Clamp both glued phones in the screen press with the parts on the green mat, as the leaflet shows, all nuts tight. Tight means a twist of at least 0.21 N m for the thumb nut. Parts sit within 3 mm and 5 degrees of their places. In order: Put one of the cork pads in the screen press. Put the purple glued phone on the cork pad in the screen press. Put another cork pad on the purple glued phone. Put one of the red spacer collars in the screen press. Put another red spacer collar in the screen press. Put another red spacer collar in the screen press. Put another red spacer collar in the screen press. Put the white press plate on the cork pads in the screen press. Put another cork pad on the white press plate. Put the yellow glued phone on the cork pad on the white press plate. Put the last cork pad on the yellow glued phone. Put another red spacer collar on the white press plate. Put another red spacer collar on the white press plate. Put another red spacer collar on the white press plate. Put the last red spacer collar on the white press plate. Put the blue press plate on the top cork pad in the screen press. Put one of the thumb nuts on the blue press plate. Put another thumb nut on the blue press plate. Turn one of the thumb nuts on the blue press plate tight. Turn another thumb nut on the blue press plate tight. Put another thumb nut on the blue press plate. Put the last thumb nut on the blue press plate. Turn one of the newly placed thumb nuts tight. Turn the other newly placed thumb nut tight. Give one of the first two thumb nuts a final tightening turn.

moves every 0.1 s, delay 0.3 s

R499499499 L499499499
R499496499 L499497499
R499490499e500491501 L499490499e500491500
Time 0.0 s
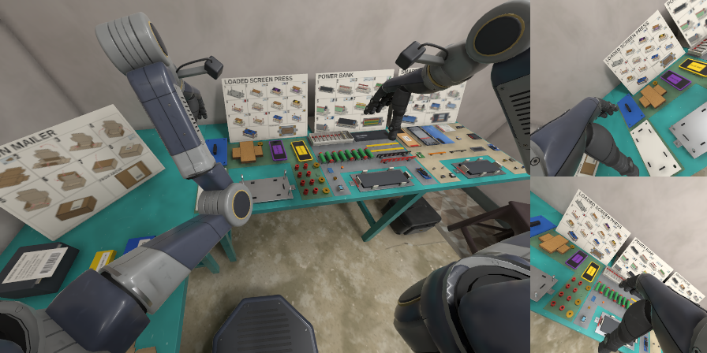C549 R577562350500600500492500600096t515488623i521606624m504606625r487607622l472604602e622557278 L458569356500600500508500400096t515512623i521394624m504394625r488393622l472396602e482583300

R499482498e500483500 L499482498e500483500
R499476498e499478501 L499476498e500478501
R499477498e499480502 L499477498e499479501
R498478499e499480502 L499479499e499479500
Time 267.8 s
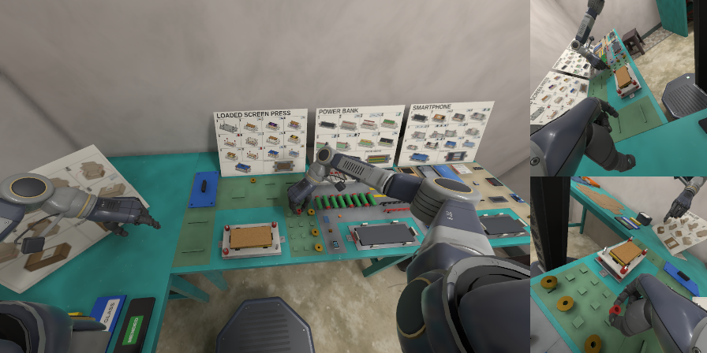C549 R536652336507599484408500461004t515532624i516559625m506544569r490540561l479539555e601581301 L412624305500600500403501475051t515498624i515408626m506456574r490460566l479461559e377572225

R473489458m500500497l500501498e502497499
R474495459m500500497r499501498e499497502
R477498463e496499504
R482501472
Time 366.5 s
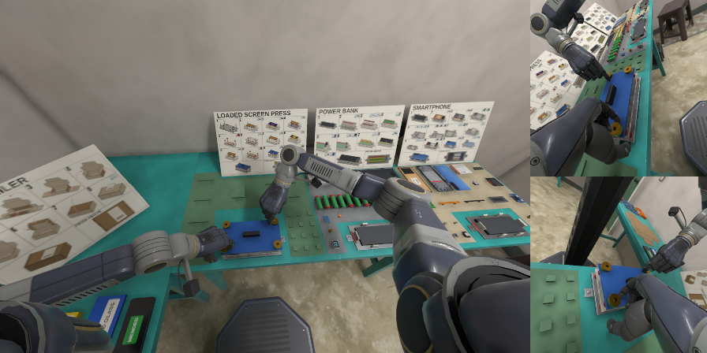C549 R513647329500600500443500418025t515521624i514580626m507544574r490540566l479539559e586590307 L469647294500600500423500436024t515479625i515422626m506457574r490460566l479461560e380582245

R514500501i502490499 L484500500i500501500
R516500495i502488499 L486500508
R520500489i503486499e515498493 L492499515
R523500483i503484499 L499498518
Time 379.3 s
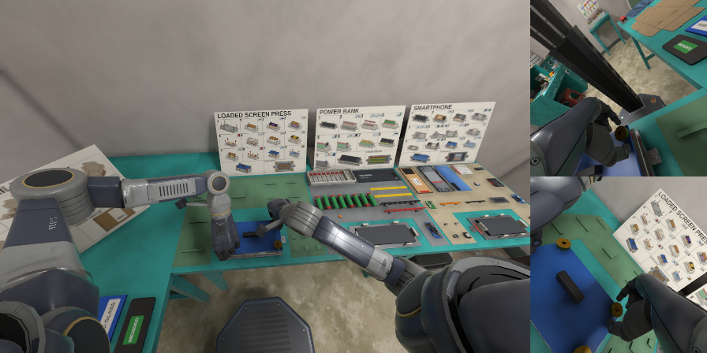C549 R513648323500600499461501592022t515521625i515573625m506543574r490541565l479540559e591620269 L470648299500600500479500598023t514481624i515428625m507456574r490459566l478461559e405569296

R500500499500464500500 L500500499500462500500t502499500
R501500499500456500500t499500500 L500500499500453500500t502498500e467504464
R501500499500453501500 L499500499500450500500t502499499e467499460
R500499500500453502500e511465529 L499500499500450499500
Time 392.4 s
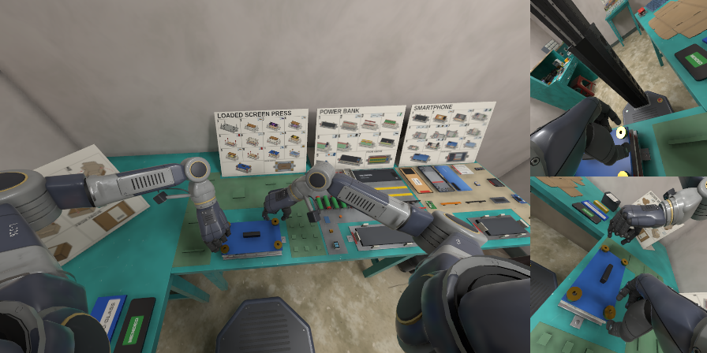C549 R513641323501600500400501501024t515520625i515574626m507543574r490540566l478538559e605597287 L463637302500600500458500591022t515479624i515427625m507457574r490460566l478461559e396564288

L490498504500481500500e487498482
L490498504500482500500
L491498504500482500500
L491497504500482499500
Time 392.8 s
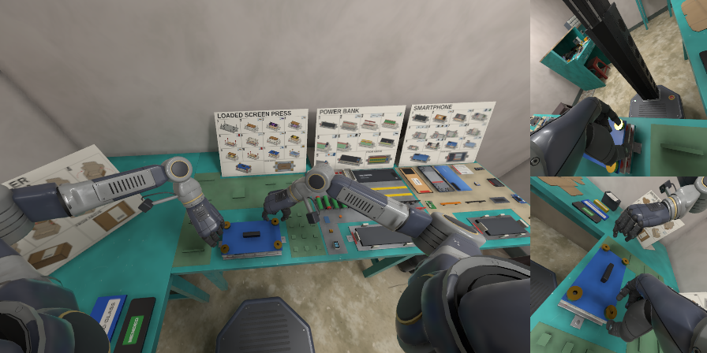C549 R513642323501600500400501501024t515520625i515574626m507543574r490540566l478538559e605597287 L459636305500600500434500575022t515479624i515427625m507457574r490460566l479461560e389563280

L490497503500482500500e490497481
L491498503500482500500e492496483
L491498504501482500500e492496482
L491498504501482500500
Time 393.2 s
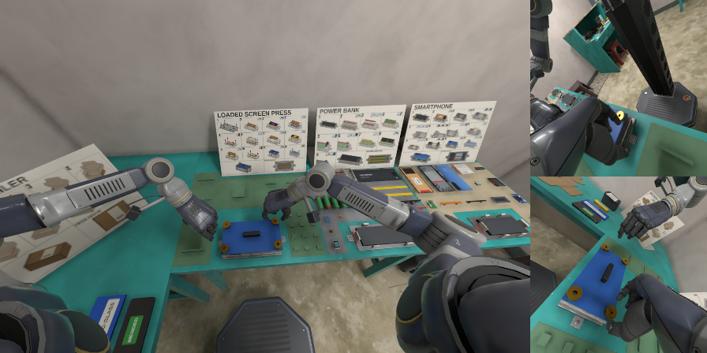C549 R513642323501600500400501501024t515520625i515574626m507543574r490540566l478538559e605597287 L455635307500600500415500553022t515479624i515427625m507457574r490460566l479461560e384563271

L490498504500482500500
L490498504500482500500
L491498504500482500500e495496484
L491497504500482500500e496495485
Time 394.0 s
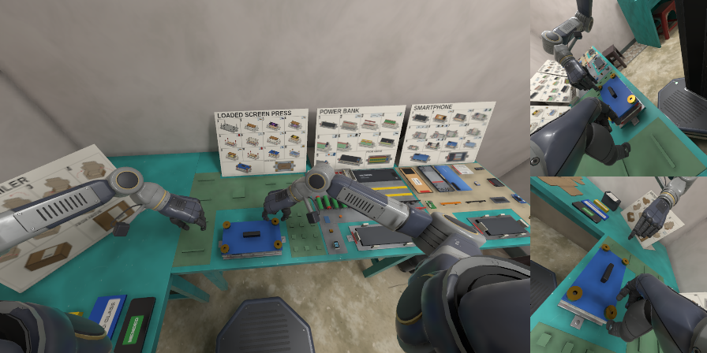C549 R513642323501600500400501501024t515520625i515574626m507543574r490540566l478538559e605597287 L446634311500600500400500500022t515479624i515427625m507457574r490460566l479461560e377560255

L499499500500497500500
hold
hold
hold
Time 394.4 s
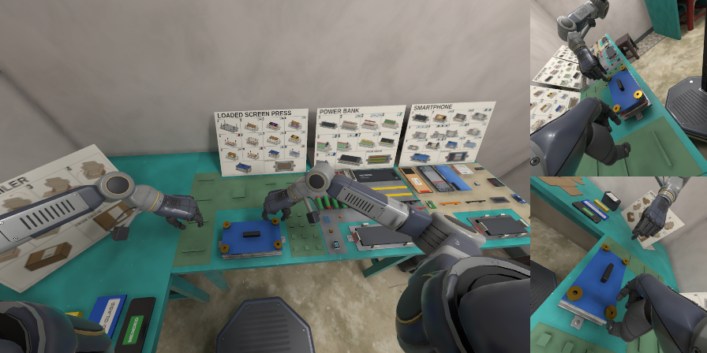C549 R513642323501600500400501501024t515520625i515574626m507543574r490540566l478538559e605597287 L444633312500600500401500484022t515479624i515427625m507457574r490460566l479461560e377559251

hold
L502499499
hold
R500500499
hold
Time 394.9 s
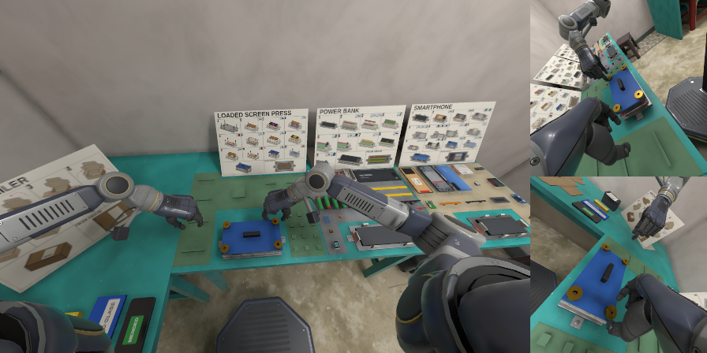C549 R513642323501600500400501501024t515520625i515574626m507543574r490540566l478538559e605597287 L444633313500600500401500483022t515479624i515427625m507457574r490460566l479461560e377558251

hold
R500504499500502501500
R500509499500504501500
R501510499500504500500
R501509500500503500500
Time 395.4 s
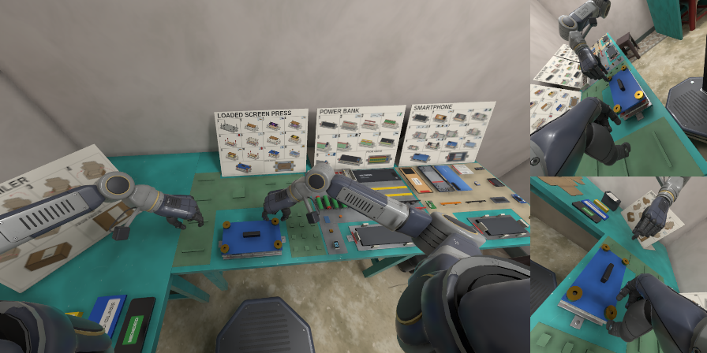C549 R513642323500600500400500501024t515520625i515574626m507543574r490540566l478538559e605597287 L444633313500600500401500484022t515479624i515427625m507457574r490460566l479461560e377558251

R500506500500502500500
R501503499500502500500
R501502499
hold
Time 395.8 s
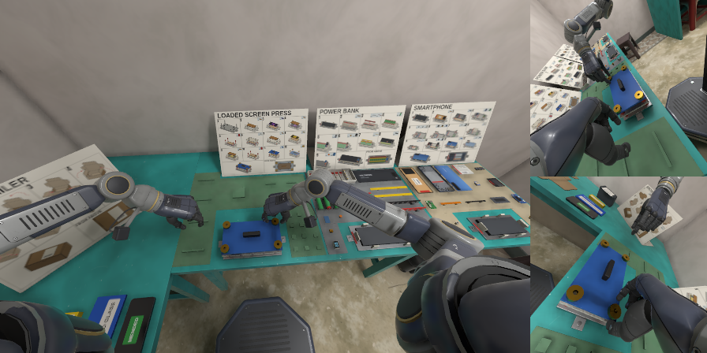C549 R512647324500600499400500506024t515520625i515574626m507543574r490540566l478538559e604600285 L444633313500600500401500484022t515479624i515427625m507457574r490460566l479461560e377558251

hold
Rt500509500i500490500
Rt500504499i500495499
Rt501514497i501485497m500500498r500501498l501501499
Rt502524492i503477492m500500497r500500497l501501498
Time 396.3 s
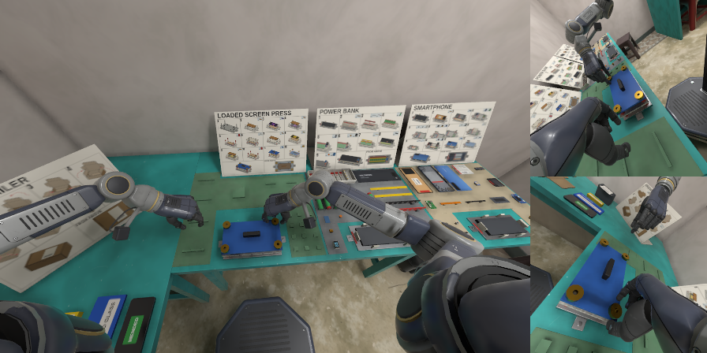C549 R513647324500600499400500508024t515520625i515574626m507543574r490540566l478538559e604600284 L444633313500600500401500484022t515479624i515427625m507457574r490460566l479461560e377558251

Rt503531489i504472489m500500497r500500497l501501497
Rm500500497r500500497
Rm500500497r500500497l500500498
Rt504529489m500500497r500500497l500500498
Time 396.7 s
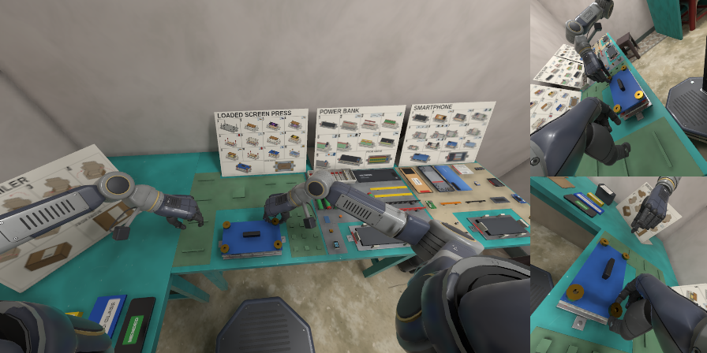C549 R513648324500600499400500508012t515527624i516564624m507543573r490540565l479539558e604600284 L444633313500600500401500484022t515479624i515427625m507457574r490460566l479461560e376558251

Rm500500497r500500497l500500498
Rm500500497r500500497l500501498
hold
Rt505529489m500500497r500501498l500501498
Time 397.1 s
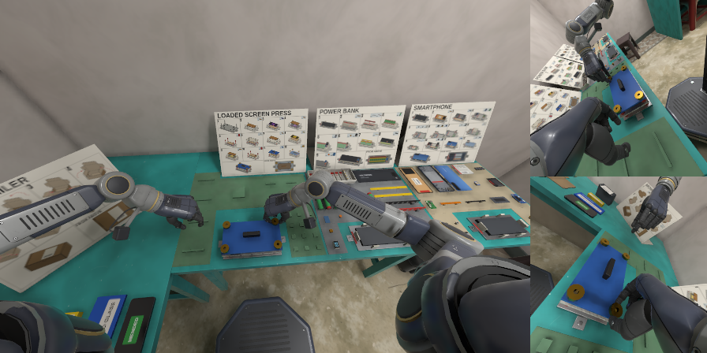C549 R513648324500600499400500507011t514527624i516564624m507544569r490540561l479540555e604600284 L444633313500600500401500484022t515479624i515427625m507457574r490460566l479461560e376558251

R500499499500506500500
R500499499500516500500
R500499499501523500500m500501498r499501499l500501499
R500499500501525500500e501509487
R501499502500520500500
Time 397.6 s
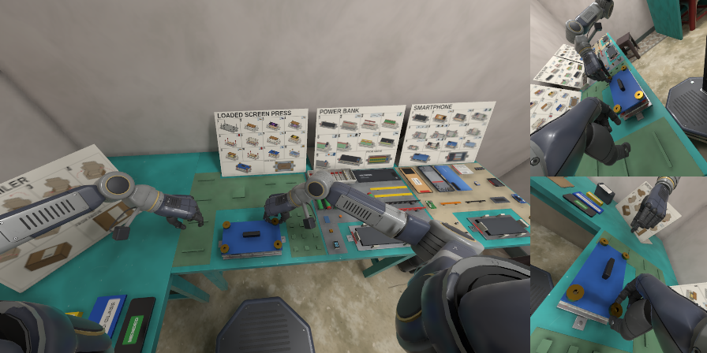C549 R513648324500600499401500511011t514528624i516564624m507544565r490541558l478541552e605601284 L444633313500600500401500484022t515479624i515427625m507457574r490460566l479461560e376558251

R501499502500510500500r500501499
hold
hold
hold
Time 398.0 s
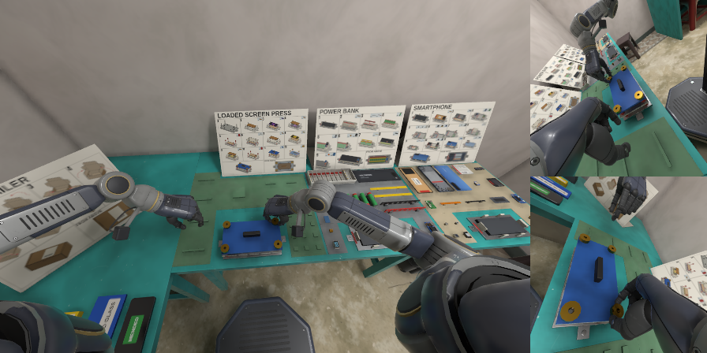C549 R512648324500600499409500542010t514529623i516563624m507545563r490542557l478542551e605605279 L444633313500600500401500484022t515479624i515427625m507457574r490460566l479461560e377558251

R500499500501506500500
R501499501501513500500
R501499501500515500500
R501499500500514500500
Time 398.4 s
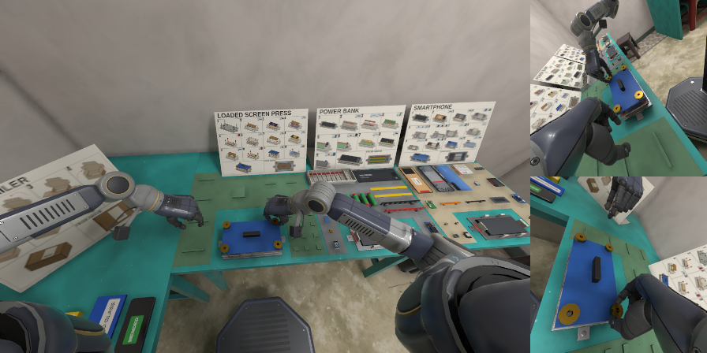C549 R512648323500600499410500544010t514529623i516563624m507545563r490542556l478542551e605605278 L444633313500600500401500484022t515479624i515427625m507457574r490460566l479461560e377558251

R500499500500509500500t508528489r500501499
hold
R501499501
Rt510528489
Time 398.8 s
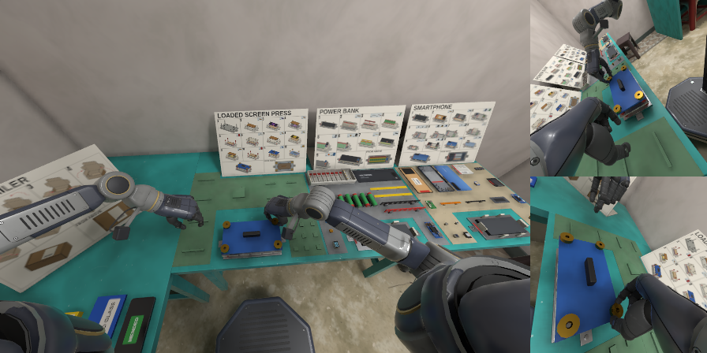C549 R512648324499600499421500561010t512529623i516563624m507545563r490542556l478542551e603610274 L444633313500600500401500484022t515479624i515427625m507457574r490460566l479461560e377558251

hold
hold
Rt510529489
hold
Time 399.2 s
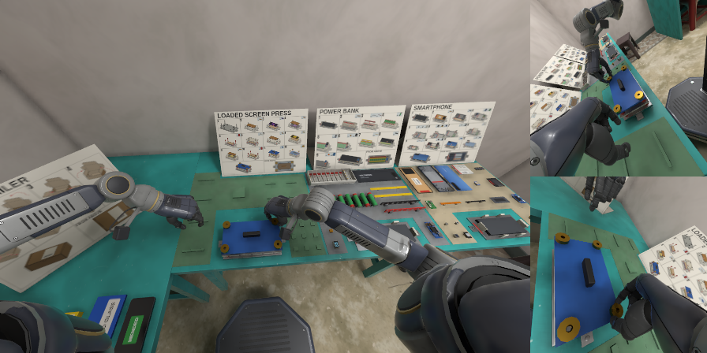C549 R512648324499600499422500563010t512529623i516563624m507545563r490543556l478542551e602610274 L444633313500600500401500484022t515479624i515427625m507457574r490460566l479461560e376558251

hold
R500499500501506499500
R500499500500510499500t511529489i503477491
R500499499500511500500
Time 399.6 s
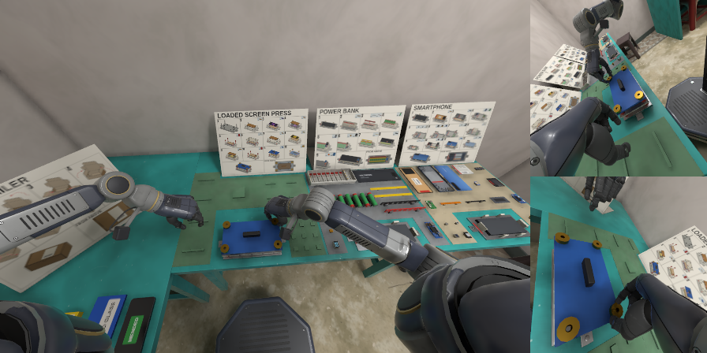C549 R512648324499600499422500563010t513528623i516563624m507545563r490543556l478542551e602610274 L444633313500600500401500484022t515479624i515427625m507457574r490460566l479461560e377558251

R500499499500511500500
R500500499500508500500
hold
hold
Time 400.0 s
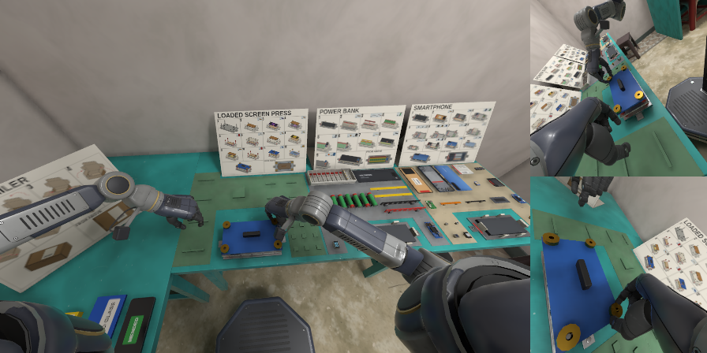C549 R513647324500600500431500573010t512528624i515563624m507545563r490543556l478542551e600613272 L444633313500600500401500484022t515479624i515427625m507457574r490460566l479461560e376558251

R501499499t511523493i503483494
Rt504508498i501494498
Rt500499500i500501500
R500499499t500498500i499502500
Rt500497500i499503500
Rt501496500i500504500
Rt503493500i500508500m500499505r500498504l501498502
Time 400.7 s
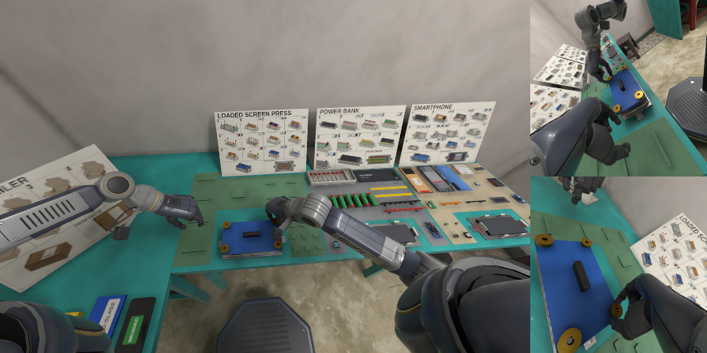C549 R513647324500600500435500576012t511527624i516564624m507545563r490543556l478542551e599615271 L444633313500600500401500484022t515479624i515427625m507457574r490460566l479461560e377558251

Rt503495501i500506501m500498507l500499503
R501498499m500498507r500498507l500498506
R501489498500499500500t502500501m499500506r500500504l500500504
R501480497500498500500t502502500m499501505r500499506l501499505
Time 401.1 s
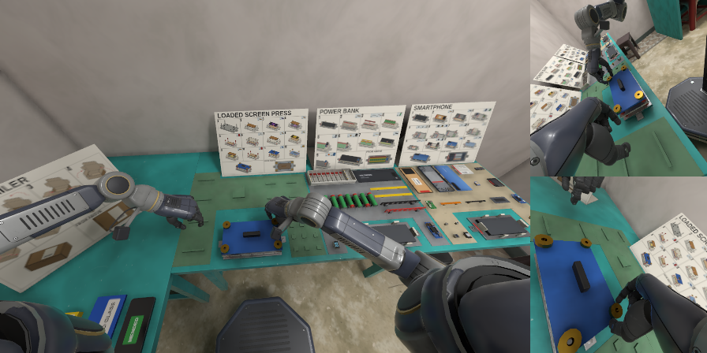C549 R512647324500600500435500576019t512522624i515569624m507544564r490542556l478541551e599615271 L444633313500600500401500484022t515479624i515427625m507457574r490460566l479461560e377558251

R501479493500493500500t501502500i500499500r500500502l500500502
R501482489500488500500r500500502e511485509
R502489487500485500500r500500501l500500501
R502497485500483500500
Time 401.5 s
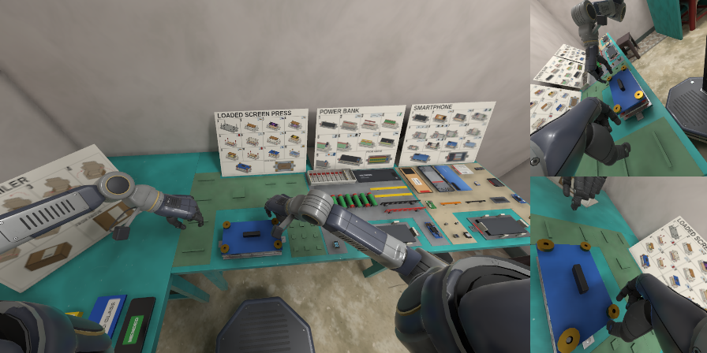C549 R513643323500600500434500575023t515520625i515573625m506543572r490541563l478540557e599614273 L444633313500600500401500484022t515479624i515427625m507457574r490460566l479461560e377558251

R502500483500482500500
R502499483500482501500
R502499484500481501500
R502500484500481500500
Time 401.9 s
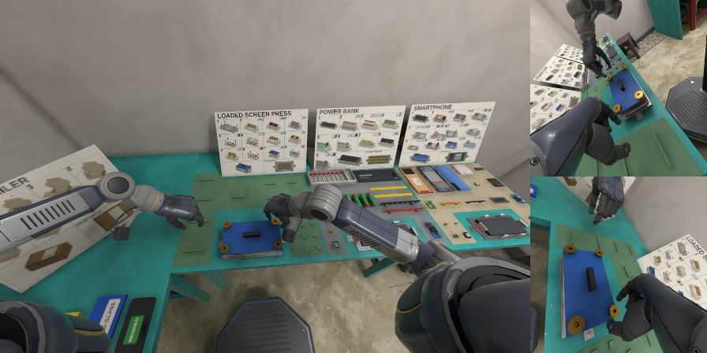C549 R513638318500600500419501559022t515521625i515573625m506543574r490540566l478539559e604608275 L444633313500600500401500484022t515479624i515427625m507457574r490460566l479461560e377559251

R502500484500482500500
R502500484500482500500
R501500484500483500500
R501501485499484500500
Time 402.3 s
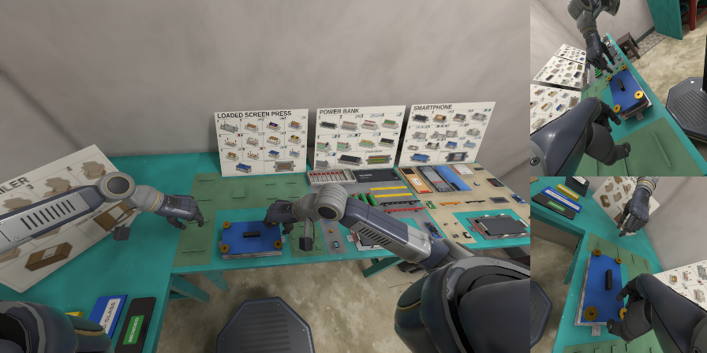C549 R514638311500600500406500533022t515521625i515573625m506543574r490540566l478539560e608603275 L444633313500600500401500484022t515479624i515427625m507457574r490460566l479461560e377559251

R501505489499488500500
R501509493500493500500
R501509496
R501506499500499500500
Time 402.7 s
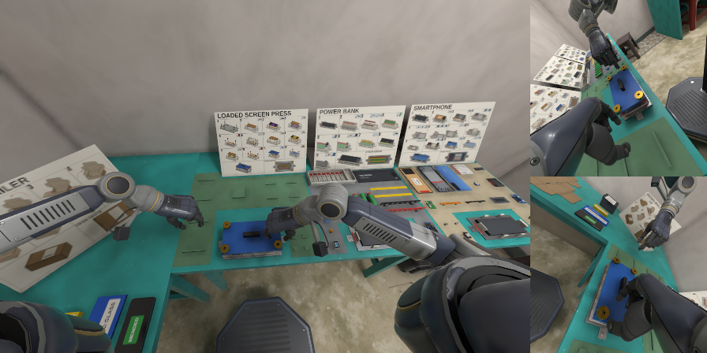C549 R514638304500600500400500507022t515521625i515573625m506543574r490540566l478539560e610600276 L444633313500600500401500484022t515479624i515427625m507457574r490460566l479461560e377559251

hold
R500501499
hold
hold
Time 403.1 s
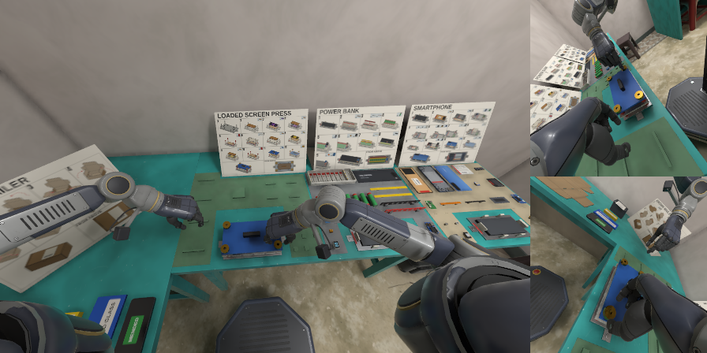C549 R514642303500600500400500500022t515521625i515573625m506543574r490540566l478539560e610601275 L444633313500600500401500484022t515479624i515427625m507457574r490460566l479461560e377559251

hold
R500504499500502500500
R500509498500504500500
R501510498500504501500
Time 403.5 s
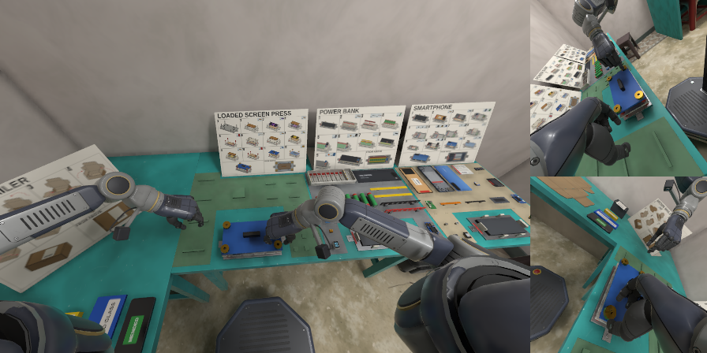C549 R514642303500600500400500500022t515521625i515573625m506543574r490540566l478539560e610601275 L444633313500600500401500484022t515479624i515427625m507457574r490460566l479461560e377559251

R501509498500503501500
R501507499501503500500
R501504500
hold
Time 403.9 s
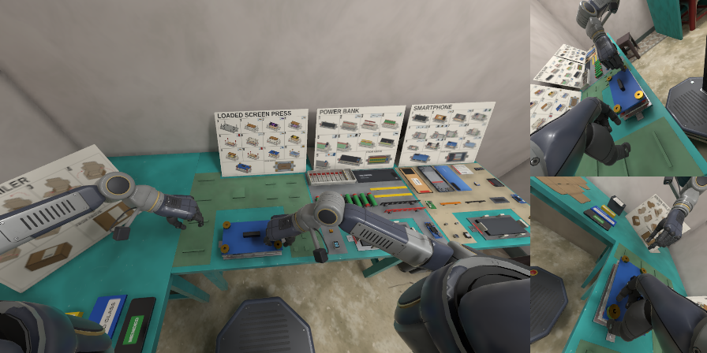C549 R514646302499600499400499505022t515521625i515573625m506543574r490540566l478539560e610603272 L444633313500600500401500484022t515479624i515427625m507457574r490460566l479461560e377559251

R500500499
hold
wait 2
Rt500509500i500492500
Rt500504499i500497499
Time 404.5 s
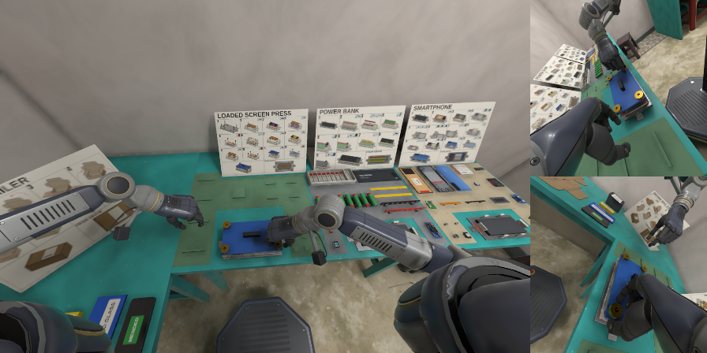C549 R514648303500600500400500507022t515521625i515573625m506543574r490540566l478539560e610604271 L444633313500600500401500484022t515479624i515427625m507457574r490460566l479461560e377559251

Rt501513497i501487497m500500498r500500498l501500498
Rt502523493i503478493m500500497r500500497
Rt503530489i504473490m500500497r500500497l501500497
Rm500500497r500500497
Rt502529489i504474490m500500497r500500497l501500498
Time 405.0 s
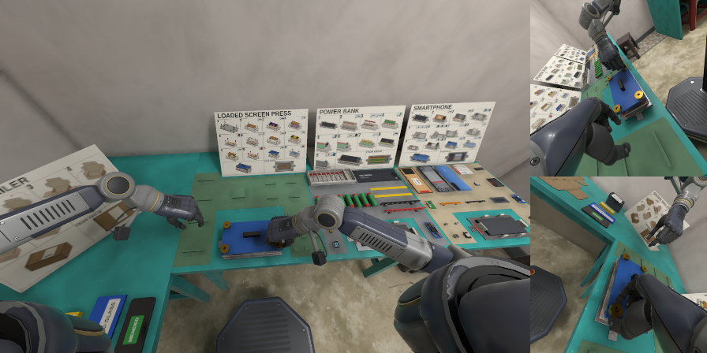C549 R514648303500600500400500507012t515527624i516565624m506543573r490540565l479539559e610604271 L444633313500600500401500484022t515479624i515427625m507457574r490460566l479461560e377559251

Rm500500497r500500497l500500498
Rm500500497r500500497l500500498
Ri505474489m500500497l500500498
Rm500500497r500501497l500501498
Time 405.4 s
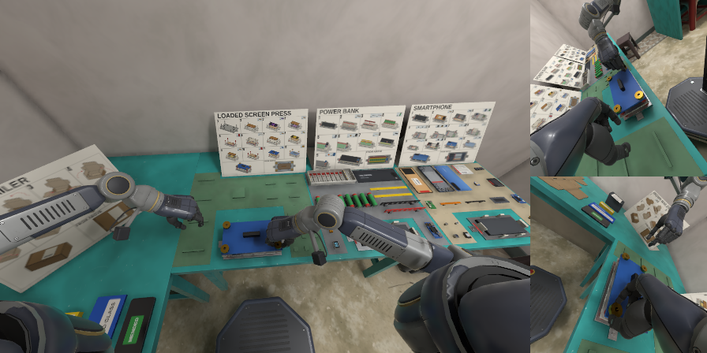C549 R514648303500600500400500507010t516529624i515564624m506543569r490540561l479539556e610604271 L444633313500600500401500484022t515479624i515427625m507457574r490460566l479461560e376559251

hold
R500500499500506500500m500501498l500501498
R500500499499516500500
R500500499500522500500t501526490i504477491m500501498r499501499l500501499
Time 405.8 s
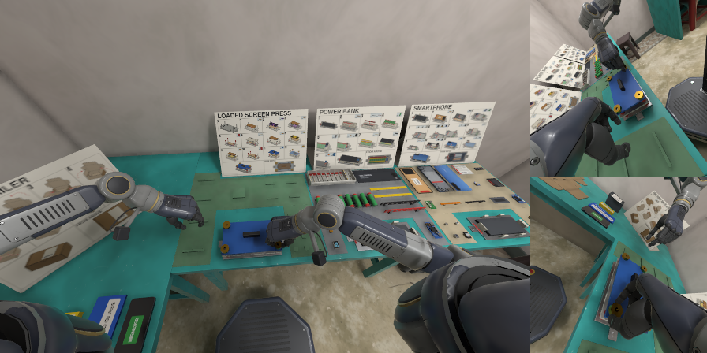C549 R514648303500600500400500507010t516529624i515564624m506544565r490540558l479540553e610604271 L444633313500600500401500484022t515479624i515427625m507457574r490460566l479461560e376559251

R500500499500525500500t503528489i504476490l500501499
R501500500500520500500t506525491i504479492r500501499
Rt508523493i503480493r500502499
Rt510524492i504479492
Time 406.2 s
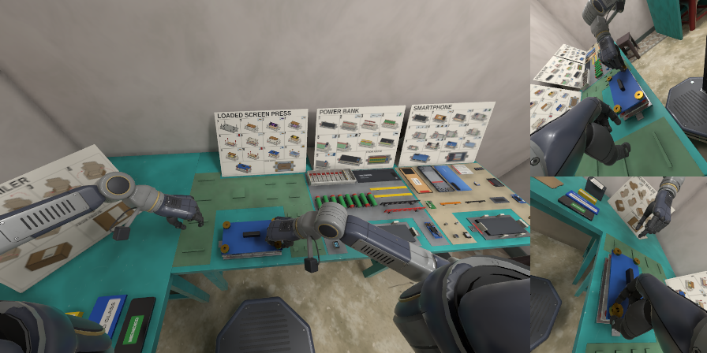C549 R514648302500600500405500532010t511529624i515564624m506545563r490541557l478541551e609607265 L444633313500600500401500484022t515479624i515427625m507457574r490460566l479461560e376559251

Rt510527490i503476490
Rt510529489i504475490
hold
Rt510529489
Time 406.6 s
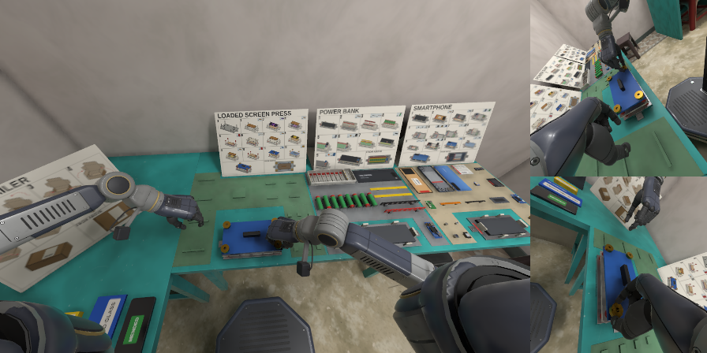C549 R514648303499600500410500544010t511529624i517563624m506545562r490543556l478542551e608610260 L444633313500600500401500484022t515479624i515427625m507457574r490460566l479461560e377559251

R500500498500504500500
R499500498500510500500
R499500498500514500500
R500500498500515500500t511529489i500475489
R500500498500511500500
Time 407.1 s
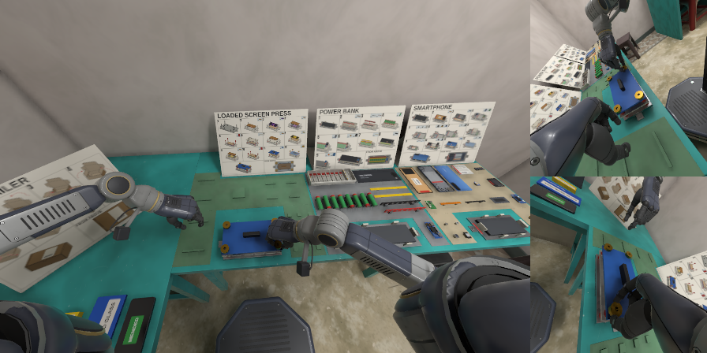C549 R515648303500600500411500546009t512530624i520563625m506545562r490543556l478542551e608611259 L444633313500600500401500484022t515479624i515427625m507457574r490460566l479461560e376559251

R500500499500505500500t515528489
R501500500500502499500
Rt517529488i502476490
R501500500500501500500
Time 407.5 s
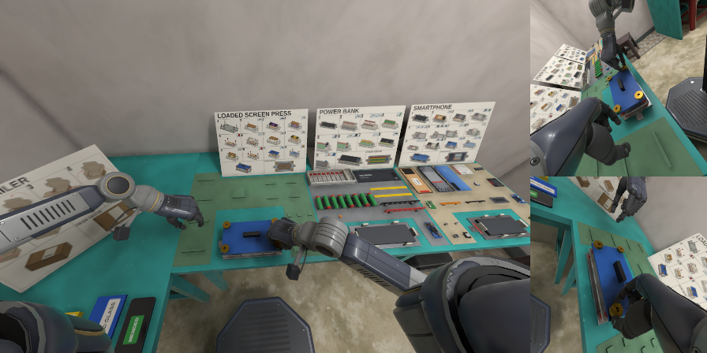C549 R514648303499600500421499562009t509530623i518563624m506545562r490543556l478542551e604615255 L444633313500600500401500484022t515479624i515427625m507457574r490460566l479461560e377559251

hold
R501499499t517529488i504477491
Rt509515496i502488496
Rt499500500i500499500
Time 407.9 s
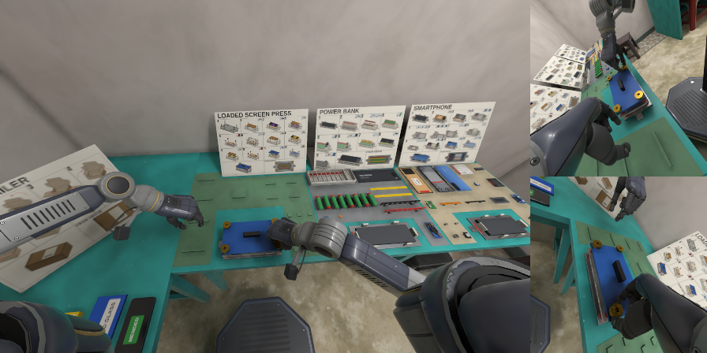C549 R514648303500600500422500563010t510529624i515563624m506545562r490543556l478542551e604615255 L444633313500600500401500484022t515479624i515427625m507457574r490460566l479461560e377559251

Rt499499500i500501500
R501499499t500497500i500502500
R501499499t501497500i500503500
Rt502491500i499507500m500499503r500499502l500499501
Rt503493500i499509500m500499507r500496503l501497503
Rt504496500i500505500m500498507r500499505l501498505
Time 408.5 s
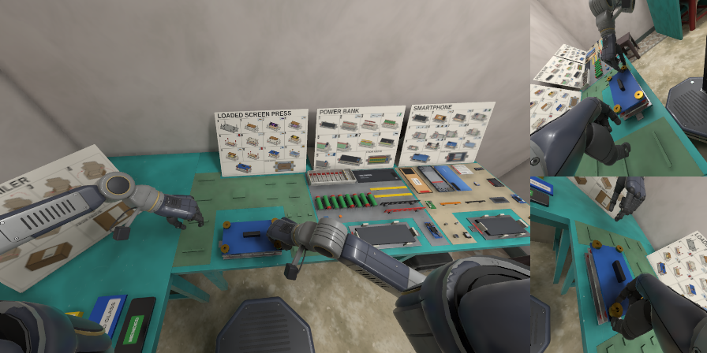C549 R514648303500600500422500563014t509527624i516566625m506545562r490543556l478542551e604616255 L444633313500600500401500484022t515479624i515427625m507457574r490460566l479461560e377559251

Rm500500506r500499504
R501494499m500500505r500501505l500500502
R501485500500499500500t501500500m500501504r500499505l500500502
R505479502500496500500
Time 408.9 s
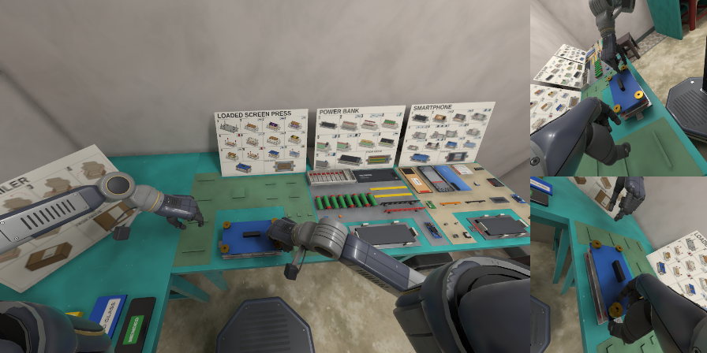C549 R514647303500600500423500563024t512519624i515575625m506543568r490540559l479539554e604616255 L444633313500600500401500484022t515479624i515427625m507457574r490460566l479461560e377559251

R510478506500492500500r500500502l500500502
R515483510500488500500r500500501
R520490513500485500500l500500502
R522494515500483500500
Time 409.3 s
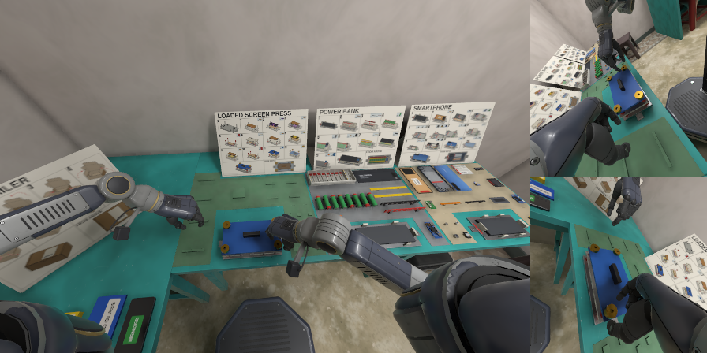C549 R515642303500600500421500561024t514520624i515574625m506544574r490540565l478539557e604615257 L444633313500600500401500484022t515479624i515427625m507457574r490460566l479461560e377559251

R523495515500482500500l501500501
R522495515500483501500l501500501
R522496515500483501500
R521496514500483500500
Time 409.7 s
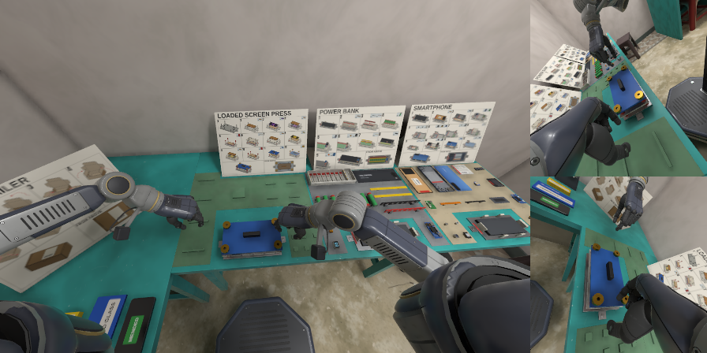C549 R523637309501600500410501543024t514520624i515574625m506544574r490540566l478539559e611607261 L444633313500600500401500484022t515479624i515427625m507457574r490460566l479461560e377559251

R520496513500484500500
R516496510500487500500
R511497507500491500500
R507499504501494500500
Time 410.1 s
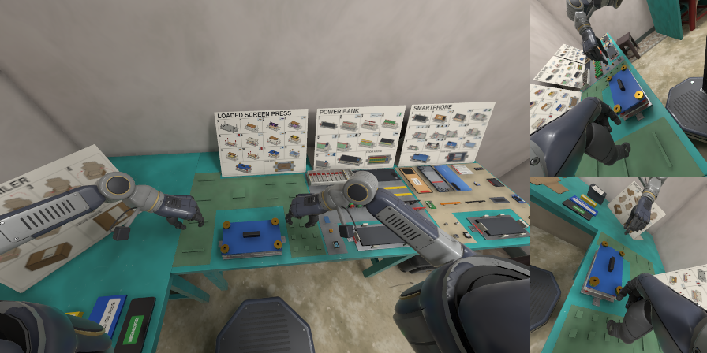C549 R533635316500600500402500517024t514520624i515574625m506544574r490540566l479539560e615600265 L444633313500600500401500484022t515479624i515427625m507457574r490460566l479461560e376559251

R504499502500497500500
R502499500500498500500
hold
hold
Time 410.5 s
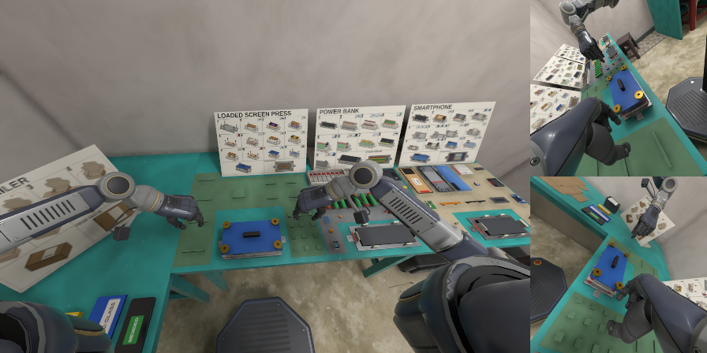C549 R538634320500600500400500502024t514520624i515574625m506544574r490540566l479539560e616597268 L444633313500600500401500484022t515479624i515427625m507457574r490460566l479461560e376559251

hold
hold
hold
hold
